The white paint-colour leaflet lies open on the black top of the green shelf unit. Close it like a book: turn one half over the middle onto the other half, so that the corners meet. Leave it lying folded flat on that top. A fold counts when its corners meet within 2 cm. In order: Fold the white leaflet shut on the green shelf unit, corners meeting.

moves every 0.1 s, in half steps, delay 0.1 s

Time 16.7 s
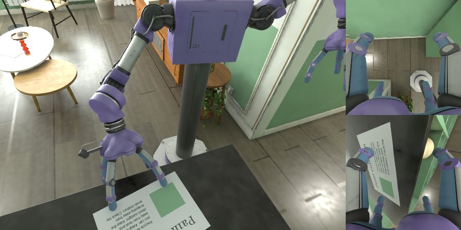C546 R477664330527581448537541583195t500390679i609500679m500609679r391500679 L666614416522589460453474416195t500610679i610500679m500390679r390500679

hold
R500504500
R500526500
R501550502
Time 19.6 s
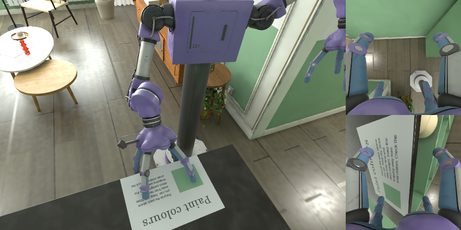C546 R501669340521581445545542579195t500390679i609500679m500609679r390500679 L666614416522589460453474416195t500610679i610500679m500390679r390500679

R497518511
R488508532
R479504553r501501500
R474504565r502502500
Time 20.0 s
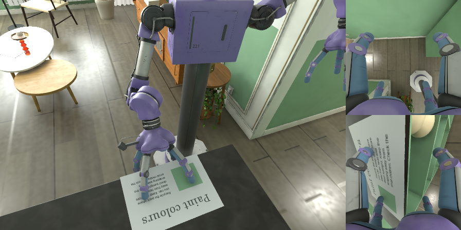C546 R499673343521580445545542579195t500389678i609500679m500609679r389499679 L666614416522589460453474416195t500610679i610500679m500390679r390500679

R474504567t500502501
R475502562
R481502546r503502501
Rr503502501
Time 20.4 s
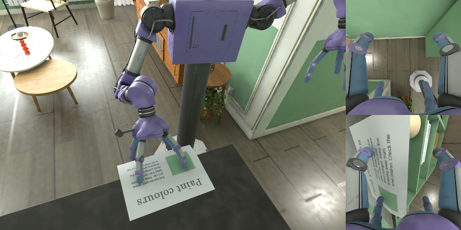C546 R494673356521580444545543578195t500390679i609500679m500609679r389499678 L666614416522589460453474416195t500610679i610500679m500390679r390500679

R497504505
hold
Rt500502501
hold
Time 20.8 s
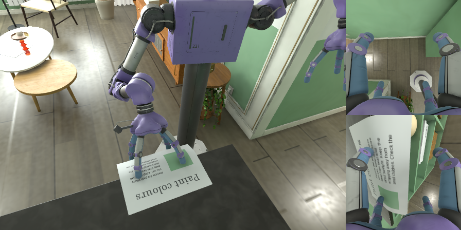C546 R493673359521580444545542578195t500389679i609500679m500609679r389500678 L666614416522589460453474416195t500610679i610500679m500390679r390500679

Rt500503501r503502502
hold
R504500501495500497500r504503502
R511494501486500493500
R511492503479500491500
R505496505477500490500t500499499r499499499
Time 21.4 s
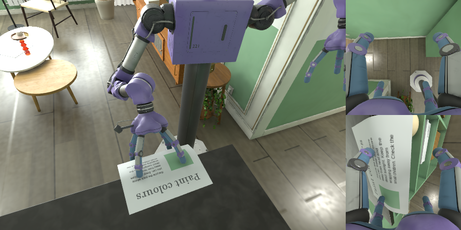C546 R494673359523577440546545576195t500392680i609500679m500609679r392502680 L666614416522589460453474416195t500610679i610500679m500390679r390500679

R499504504477500490500r498498499
R497508505477500490500
R498512507479500489500t500499500
R498514509479500489500
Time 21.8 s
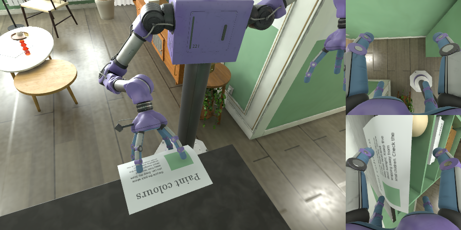C546 R495673359528564429550554568195t500391679i609500679m500609679r391501679 L666614416522589460453474416195t500610679i610500679m500390679r390500679

R497514511477500490500
R497516511477500490500
R497518513475500490500
R495518512473498493500
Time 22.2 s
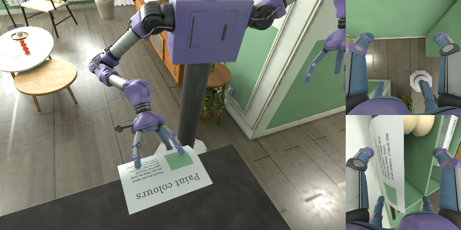C546 R494675361531550419555560558195t500390679i609500679m500609679r391500679 L666614416522589460453474416195t500610679i610500679m500390679r390500679

R494518516474498495500
R491516519477498498500
R489516521479498497500
R489516520481498497500
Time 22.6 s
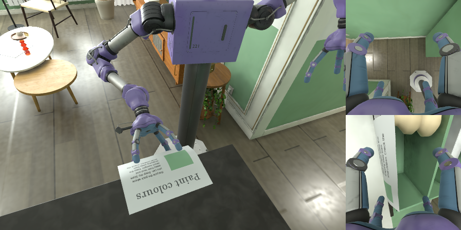C546 R493678364534533412556568547195t500390679i609500679m500609679r391500679 L666614416522589460453474416195t500610679i610500679m500390679r390500679

R488514518481500499500
R488510516483500498500
R490510515485500498500
R491510513485498500500
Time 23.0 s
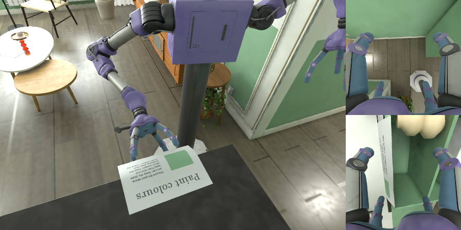C546 R490681368535521409557572538195t500390679i609500679m500609679r391500679 L666614416522589460453474416195t500610679i610500679m500390679r390500679

R491510515485498500500
R495510512485496506500
R499506504483496513500
R502502499484498519500
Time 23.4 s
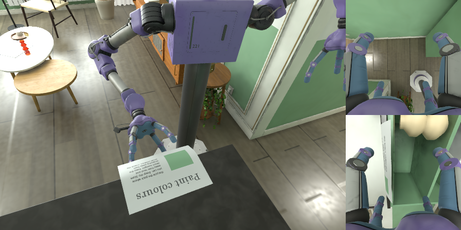C546 R489683371536512408556577532195t500390679i609500679m500609679r391500679 L666614416522589460453474416195t500610679i610500679m500390679r390500679

R502500499489498521500
R500500500492498523500
R500502500491496521500
R502502499492496523500
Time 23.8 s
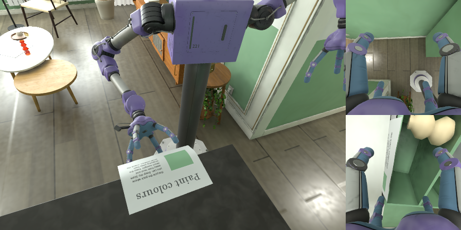C546 R489683371537509407543587525195t500390679i609500679m500609679r391500679 L666614416522589460453474416195t500610679i610500679m500390679r390500679

R501500498492498525500
R501498498490498525500
R502500499491498527500
R502502499492498525500
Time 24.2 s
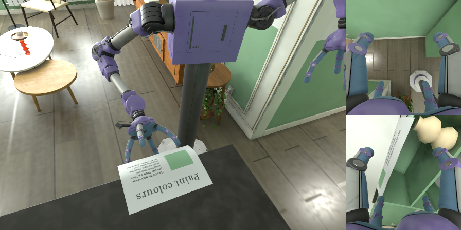C546 R489683370537509408527594520195t500390679i609500679m500609679r391500679 L666614416522589460453474416195t500610679i610500679m500390679r390500679

R504500499493498522500
R504500499495498522500
R504500499495498522500
R504500499493498520500
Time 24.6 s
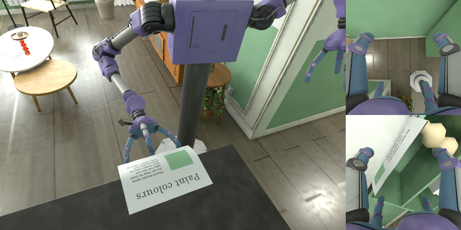C546 R490683370537511408509598515195t500390679i609500679m500609679r391500679 L666614416522589460453474416195t500610679i610500679m500390679r390500679

R505500497494498518500
R507500488497500513500
R510500475
R514500467
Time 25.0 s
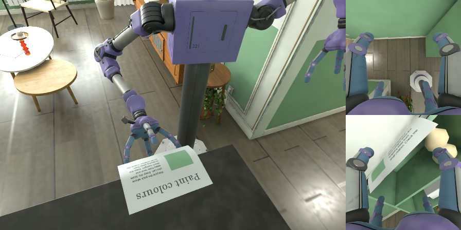C546 R491683369536512407496599512195t500390679i609500679m500609679r391500679 L666614416522589460453474416195t500610679i610500679m500390679r390500679

R514498465
R515498463
R515498461
R516498459
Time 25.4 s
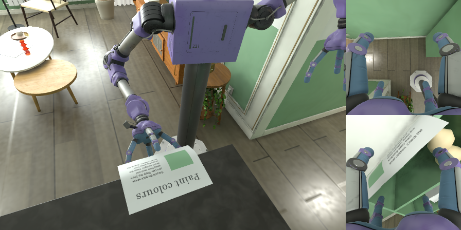C546 R494683362536512407496599511195t500390679i609500679m500609679r391500679 L666614416522589460453474416195t500610679i610500679m500390679r390500679

R516494460
R515488463
R511474472
R505458486
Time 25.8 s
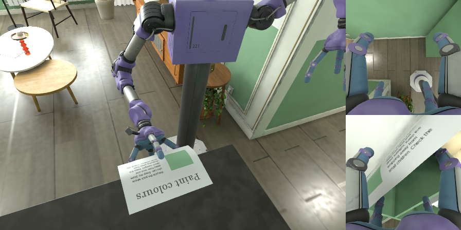C546 R497682353536512407496599511195t500390679i609500679m500609679r391500679 L666614416522589460453474416195t500610679i610500679m500390679r390500679

R500448500498500499500
R500446506495500497500
R499444504493500498500
R500442500
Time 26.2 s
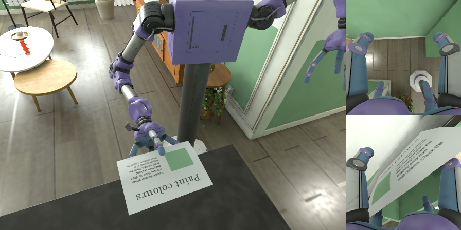C546 R498672352536511407496599510195t500390679i609500679m500609679r391500679 L666614416522589460453474416195t500610679i610500679m500390679r390500679

R501446496
R502452493
R503466495
R501484498
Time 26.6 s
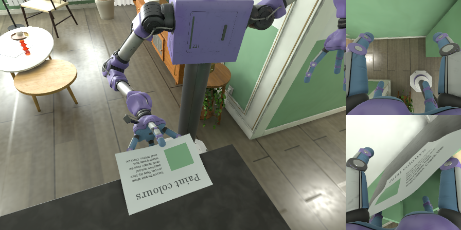C546 R498660351536509407497600508195t500390679i609500679m500609679r391500679 L666614416522589460453474416195t500610679i610500679m500390679r390500679

hold
hold
hold
Rt500505501
Rt500530508
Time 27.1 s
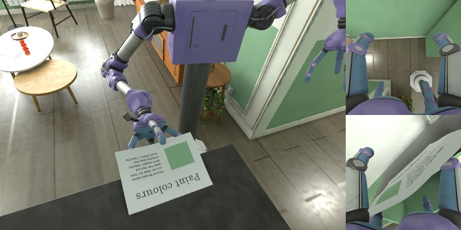C546 R498658351536509407497600508195t500390679i609500679m500609679r391500679 L666614416522589460453474416195t500610679i610500679m500390679r390500679

Rt500531508
Rt500531506
Rt500531502
Rt500531500
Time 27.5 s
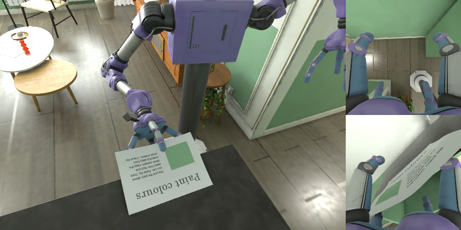C546 R498658351536509407497600508167t500422687i609500679m500609679r391500679 L666614416522589460453474416195t500610679i610500679m500390679r390500679

Rt500532497
Rt500532493
Rt500532490
Rt500530488
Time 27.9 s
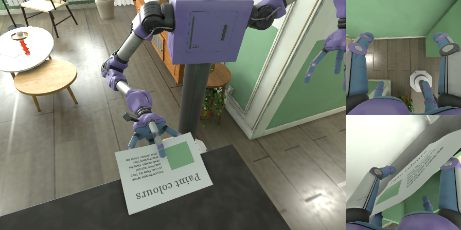C546 R498658351536509407497600508126t500464685i609500679m500609679r391500679 L666614416522589460453474416195t500610679i610500679m500390679r390500679

Rt500526488
Rt500523487
Rt500521487
Ri493500501r507500501
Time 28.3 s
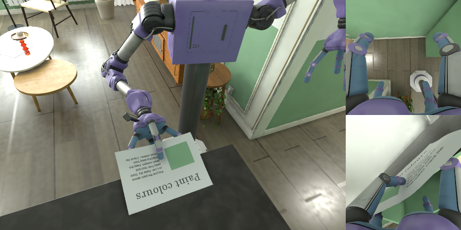C546 R498658351536509407497600508089t500500669i609500679m500609679r391500679 L666614416522589460453474416195t500610679i610500679m500390679r390500679

Rt500507495i480500506r520500506
Ri480500505r520500505
Ri480500504r520500504
Ri480500503r520500503
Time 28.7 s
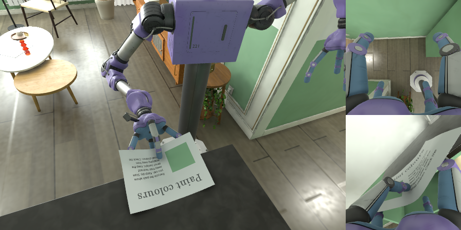C546 R498658351536509407497600508076t500514660i594500683m500609679r407500684 L666614416522589460453474416195t500610679i610500679m500390679r390500679

Ri480500502r520500502
Rt500500501i480500501r520500501
Ri480500500r520500500
Rt500500499i480500498r520500498
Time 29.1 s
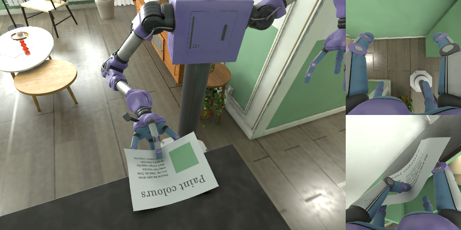C546 R498658351536509407497600508075t500514661i570500686m500609679r430500686 L666614416522589460453474416195t500610679i610500679m500390679r390500679

Rt500501497i480500498r520500498
Ri482500497r519500497
Rt500501497i484500497r516500497
Rt500501497i485500497r516500496
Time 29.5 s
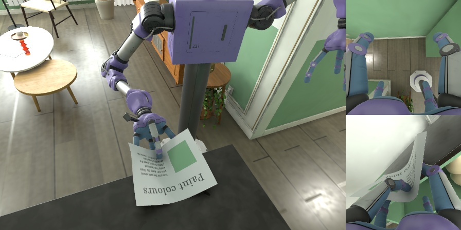C546 R498658351536509407497600508075t500515659i546500684m500609679r454500684 L666614416522589460453474416195t500610679i610500679m500390679r390500679

Rt500501497i486500498r514500497
Ri487500497r513500497
Ri489500497r510500498
hold
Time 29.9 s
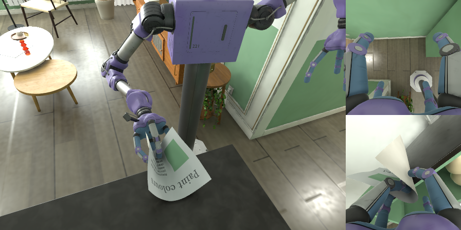C546 R498658351536509407497600508073t500516655i529500681m500609679r472500681 L666614416522589460453474416195t500610679i610500679m500390679r390500679

hold
Rt500500501
hold
Rt500499502
